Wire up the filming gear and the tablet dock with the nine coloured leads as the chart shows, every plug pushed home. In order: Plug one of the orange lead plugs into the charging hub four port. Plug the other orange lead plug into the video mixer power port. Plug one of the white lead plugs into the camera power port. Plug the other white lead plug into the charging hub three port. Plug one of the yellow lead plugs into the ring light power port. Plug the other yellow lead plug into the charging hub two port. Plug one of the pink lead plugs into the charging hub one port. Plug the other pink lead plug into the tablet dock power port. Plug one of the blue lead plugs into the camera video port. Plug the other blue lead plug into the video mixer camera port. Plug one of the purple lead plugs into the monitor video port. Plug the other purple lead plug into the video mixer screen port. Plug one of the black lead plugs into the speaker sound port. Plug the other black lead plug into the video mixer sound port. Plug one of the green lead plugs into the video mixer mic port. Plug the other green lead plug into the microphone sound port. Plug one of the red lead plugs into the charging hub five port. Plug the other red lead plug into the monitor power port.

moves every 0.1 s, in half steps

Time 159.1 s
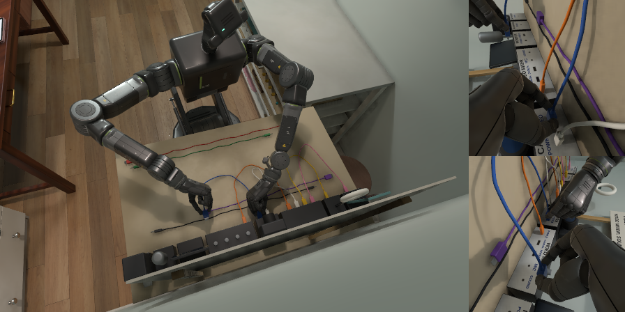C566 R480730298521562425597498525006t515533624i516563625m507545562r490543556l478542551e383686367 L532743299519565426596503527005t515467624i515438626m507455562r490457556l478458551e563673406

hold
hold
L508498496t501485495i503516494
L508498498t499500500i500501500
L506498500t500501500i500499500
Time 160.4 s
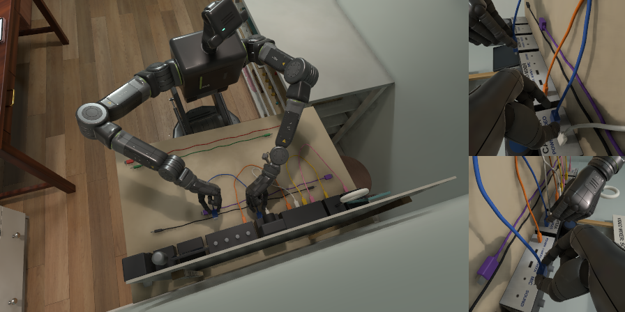C566 R491732299521563425597499526006t515533624i516563625m507545562r490543556l478542551e389684363 L532740303519565426596502527013t515472624i515433625m507456565r490457557l478458552e567671408

R586512511 L515458529m499501508r500501504l500501503
R576522509 L534458541498500500500m499500504r500502506l501502505
R560530502t501511497i502487496 L550462550498500498500m499499504
R540534498t501514496i502484495m500500501 L566468553m500500502r500502503
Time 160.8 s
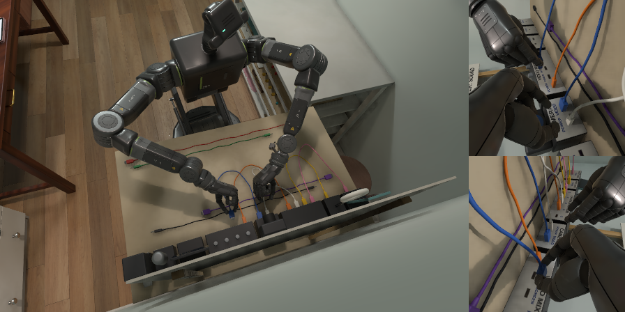C566 R506737299521563425597499526006t515533624i516563625m507545562r490543556l478542551e402686357 L540732312520564426596501527012t515472624i515434625m506456571r490459564l479461558e574664416

R524532493t501512496i502487496 L572472551498500498500m500500503r500500502l500500502
R510524490t501510497i501489497 L570478547
R504516492 L559484538500500498500m500500502r500500501l500500501
R502506494 L539486526500498498500
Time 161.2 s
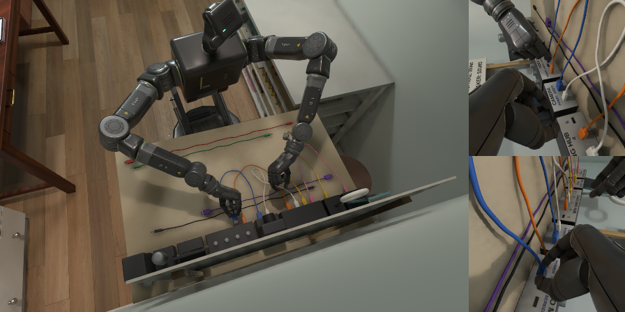C566 R508742297521563425597499526006t515532624i515563626m507545563r490543556l478542551e405689354 L554728320521563425596500527012t515472624i515434625m506457574r490460566l479461559e583660427

R500502496 L521490517
L510494508
L504498504
hold
hold
